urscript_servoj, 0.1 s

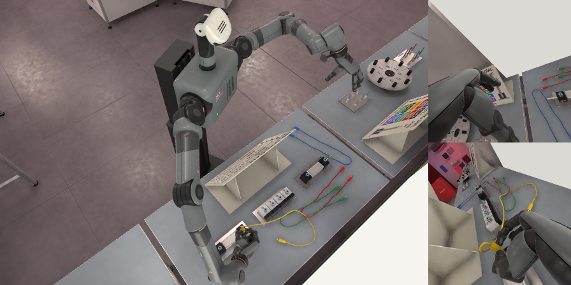R joints 52 73 -113 49 4 88 123, 428 -412 88, -63 66 -41, 77 55 -31, 1, tips 16 31 107, 24 52 110, 6 45 64, -14 43 57. L joints 47 80 -22 124 72 -87 51, 554 260 403, 0 0 -100, -100 0 0, 96, tips 17 13 122, 29 -106 123, 6 -107 125, -18 -107 121. Torso joints 746. Base. Camera 517 -745 1314, -28 46 -84, 88 47 -4
servoj([0.9074, 1.2686, -1.9783, 0.8605, 0.0621, 1.5388, 2.1408]) # right
rq_move(253) # right
set_thumb([0.016, 0.031, 0.107]) # right
set_index([0.024, 0.052, 0.110]) # right
set_middle([0.006, 0.045, 0.064]) # right
set_ring([-0.014, 0.043, 0.057]) # right
servoj([0.8238, 1.3969, -0.3778, 2.1719, 1.2560, -1.5230, 0.8915]) # left
rq_move(0) # left
set_thumb([0.017, 0.013, 0.122]) # left
set_index([0.029, -0.106, 0.123]) # left
set_middle([0.006, -0.107, 0.125]) # left
set_ring([-0.018, -0.107, 0.121]) # left
set_torso([0.746])
set_base([0.000, 0.000, 0.0000])

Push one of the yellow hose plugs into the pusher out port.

servoj([0.8982, 1.2827, -1.9717, 0.9161, 0.0611, 1.5237, 2.1466]) # right
rq_move(255) # right
set_thumb([0.019, 0.039, 0.104]) # right
set_index([0.023, 0.041, 0.102]) # right
set_middle([0.006, 0.045, 0.063]) # right
set_ring([-0.013, 0.043, 0.056]) # right
servoj([0.8247, 1.3959, -0.3787, 2.1711, 1.2555, -1.5233, 0.8913]) # left
set_base([0.000, 0.000, -0.0002])
